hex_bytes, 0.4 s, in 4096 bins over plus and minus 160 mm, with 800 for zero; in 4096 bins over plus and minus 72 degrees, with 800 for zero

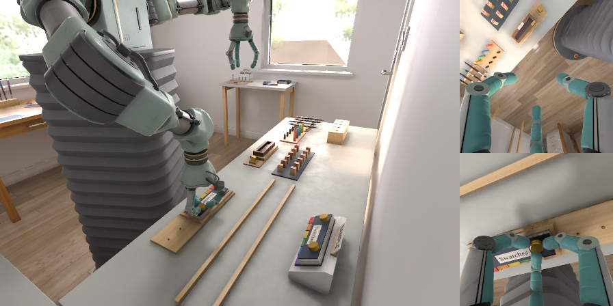R -91 430 555, 0 100 0, -98 0 -19, 21, tips 0 -20 132, 16 10 132, -13 7 132. L 43 106 1058, 1 100 0, -71 1 -70, 75, tips 0 46 146, 39 -23 146, -39 -23 146. Base. Camera 460, -1 43 90, 100 3 0

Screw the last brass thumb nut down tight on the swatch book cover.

7FB7F88048028052AAD9F8008008008008008007F08087FF800800800800800800798800800800800800800800800800800800800
